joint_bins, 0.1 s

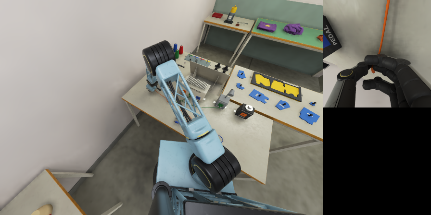R joints -36 60 -10 91 -14 0 -103, 817 392 33, 48 15 -86, -78 52 -35, 1, tips 0 -26 181, 30 -18 148, 0 -1 167, -30 -22 139. Torso joints 595. Base. Camera 9 210 932, 53 5 -85, 9 -100 0

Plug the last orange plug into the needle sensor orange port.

128 127 128 128 128 129 128 0 128 128 128 128 128 128 128 128 129 128 128 128 128 128 128 128
